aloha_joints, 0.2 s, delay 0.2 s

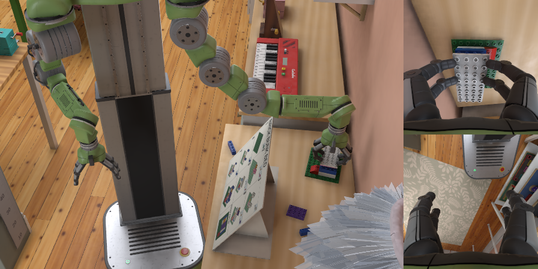R joints -22 -61 22 131 37 -112 -31, 158 -165 838, 0 0 -100, 0 100 0, 126, tips 18 -74 147, 18 74 147, -18 74 147, -18 -74 147. L joints 76 27 8 54 146 107 131, 204 693 790, 0 1 -100, -49 -87 -1, 49, tips 19 32 133, 18 -32 133, -18 -32 133, -18 32 133. Torso joints 764. Base. Camera 1374 14 2109, -72 12 -68, 18 98 -2
[1.324, 0.478, 0.133, 0.941, 2.544, 1.873, 2.279, 0.39, 0.019, 0.032, 0.133, 0.018, -0.032, 0.133, -0.018, -0.032, 0.133, -0.018, 0.032, 0.133, -0.388, -1.058, 0.385, 2.281, 0.638, -1.958, -0.543, 1.00, 0.018, -0.074, 0.147, 0.018, 0.074, 0.147, -0.018, 0.074, 0.147, -0.018, -0.074, 0.147, 0.764, 0.000, 0.000, 0.000]

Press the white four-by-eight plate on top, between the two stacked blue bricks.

[1.320, 0.498, 0.106, 0.912, 2.569, 1.820, 2.307, 0.26, 0.019, 0.019, 0.128, 0.018, -0.013, 0.125, -0.018, -0.012, 0.125, -0.018, 0.013, 0.125, -0.388, -1.058, 0.384, 2.281, 0.638, -1.958, -0.543, 1.00, 0.018, -0.074, 0.147, 0.018, 0.074, 0.147, -0.018, 0.074, 0.147, -0.018, -0.074, 0.147, 0.764, 0.000, 0.000, 0.000]
